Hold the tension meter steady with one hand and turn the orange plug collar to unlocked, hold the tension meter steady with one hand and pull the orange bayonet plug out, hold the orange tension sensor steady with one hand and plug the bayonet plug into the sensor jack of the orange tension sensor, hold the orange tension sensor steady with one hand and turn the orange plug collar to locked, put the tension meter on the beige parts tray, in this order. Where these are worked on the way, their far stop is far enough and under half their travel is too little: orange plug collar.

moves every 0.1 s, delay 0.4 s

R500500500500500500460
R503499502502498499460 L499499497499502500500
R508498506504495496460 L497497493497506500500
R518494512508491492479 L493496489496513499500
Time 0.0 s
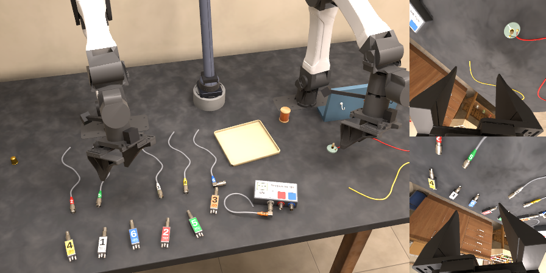C545 R444707424513590459555528578075 L593711454500590457574529561075

R529488518512486487500 L488496486495520499500
R543477523516481479500 L481496482493530499500
R555467528519477472500 L473496479492539499500
R566458532522473466500 L467496477490546499500
R574449534524471461500 L462496475488552499500
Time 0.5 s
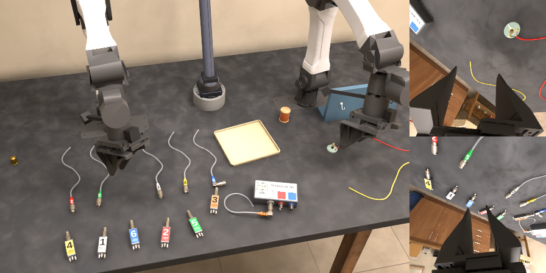C545 R446707425517591462554523581030 L593712454499590457576529558075

R579443534526471458500 L457496475485555499500
R581439534526472456500 L454496475484557500500
R581437533527474455500 L451497476482557500500
R578436531527477454500 L450498476480557501500
R572439528526480457500 L450499478480556502500
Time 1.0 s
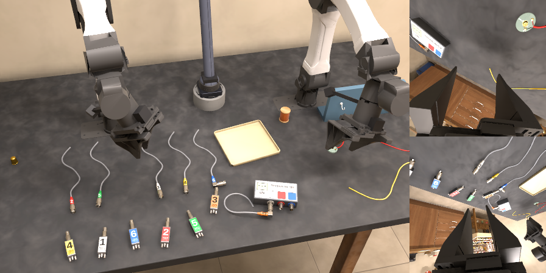C545 R464693430551585486535495593030 L583712448480588456593531519075

R562444525525483462500 L451500481480555504500
R551453521521486468500 L453500482480555504500
R539462515516489475500 L455501485480554504500
R527473510511492482500 L456504488481554503500
R517482507507495488500 L457508490483554502500
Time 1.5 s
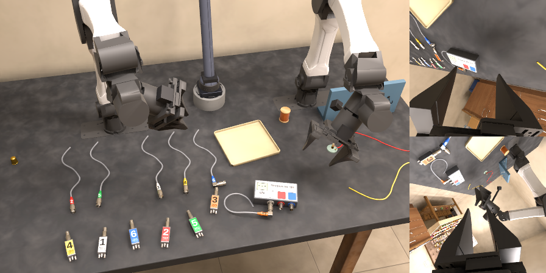C545 R491674436583551523498462592030 L565712442453580463585529456075

L457510490484554502500
L457512489485552502500
L460512490487547503500
L464511492489540504500
L472510495492531504500
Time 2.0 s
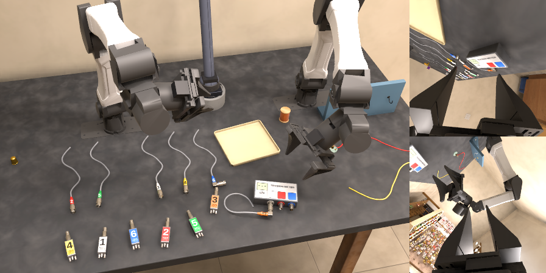C545 R502664440589526538478452585030 L550714435435573482543516411075

L479507496495522503500
L486505498
hold
hold
hold
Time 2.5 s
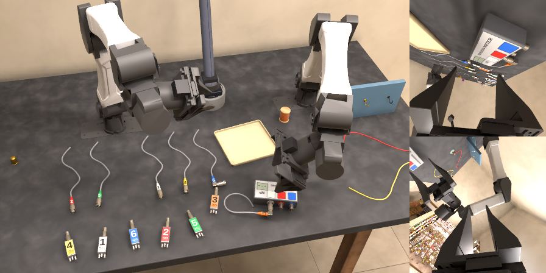C545 R502663441589524539476452584030 L537718430430571504496502400075

L496501499500502501500
L496499494496500500500
L496499489491499499500
L492504489489498499500
L488512493488499498500
L486521497492499498500
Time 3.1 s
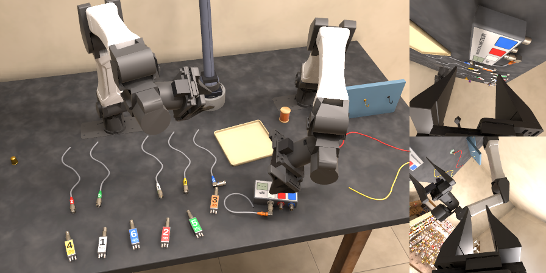C545 R502663441589524539476452584030 L536719430430571508489500401075

L486528497495499498500
L488530497497499498500
L491529498499499498500
L493527500
L495523501502499498500
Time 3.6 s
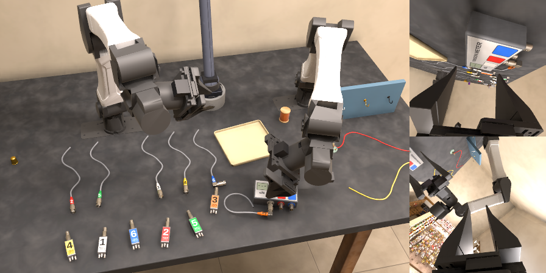C545 R502663441589524539476452584030 L533724429431572504489495401075

hold
L499514501
hold
L500510502502500499460
L501511503502500499460
